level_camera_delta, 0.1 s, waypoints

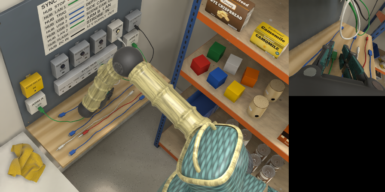R -21 1649 1143, 39 46 80, 90 0 -44, 26. Base. Camera 1696, 9 82 56, 99 -11 0

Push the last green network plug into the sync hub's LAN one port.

R499509501502505500500
